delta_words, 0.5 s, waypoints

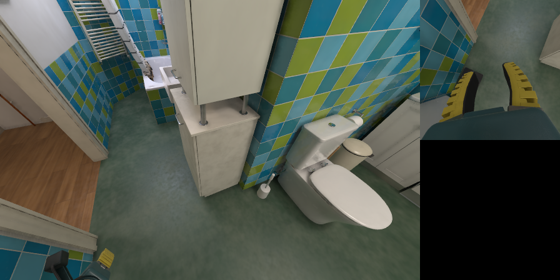R -305 502 18, -47 82 34, 53 -5 85, 51. Base. Head -25 45. Camera 1430, 0 71 71, 100 0 0

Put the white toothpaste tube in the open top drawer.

R away 1 tipaway 1 close 1 B632495500 E501500
